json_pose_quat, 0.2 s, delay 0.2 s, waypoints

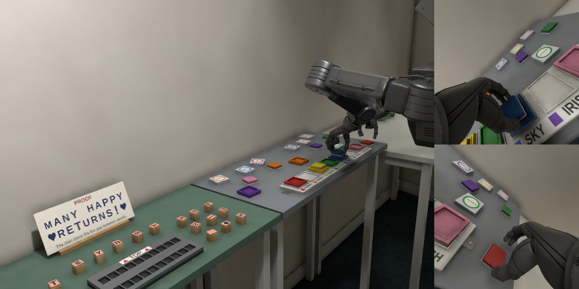R 428 -363 45, 0 0 -100, 99 -17 0, 52, tips 13 7 105, 20 71 105, 5 71 105, -9 34 55, -18 33 50. L 436 -88 48, 0 0 -100, -100 1 0, 37, tips 12 -14 105, 20 -63 106, 5 -64 105, -8 -36 47, -19 -35 42. Base. Camera -230 1364 555, 64 -71 -29, -75 -66 -5
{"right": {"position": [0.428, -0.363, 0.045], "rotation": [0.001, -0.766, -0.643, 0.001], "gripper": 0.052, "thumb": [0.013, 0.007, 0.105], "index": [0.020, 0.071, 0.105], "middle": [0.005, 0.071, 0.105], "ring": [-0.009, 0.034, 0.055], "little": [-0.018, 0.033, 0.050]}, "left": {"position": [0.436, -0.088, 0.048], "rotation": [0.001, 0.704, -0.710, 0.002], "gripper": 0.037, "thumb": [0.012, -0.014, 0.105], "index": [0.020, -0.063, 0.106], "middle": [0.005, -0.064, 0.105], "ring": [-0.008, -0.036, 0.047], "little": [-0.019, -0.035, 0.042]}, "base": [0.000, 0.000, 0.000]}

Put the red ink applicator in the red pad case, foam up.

{"right": {"position": [0.429, -0.363, 0.036], "thumb": [0.012, 0.007, 0.105], "index": [0.020, 0.072, 0.105], "little": [-0.017, 0.033, 0.050]}, "left": {"position": [0.436, -0.087, 0.046], "rotation": [0.001, 0.710, -0.704, 0.001], "gripper": 0.023, "thumb": [0.014, -0.032, 0.101], "index": [0.019, -0.054, 0.104], "middle": [0.005, -0.054, 0.103], "ring": [-0.008, -0.035, 0.047], "little": [-0.018, -0.035, 0.042]}, "base": [0.000, -0.001, 0.001]}
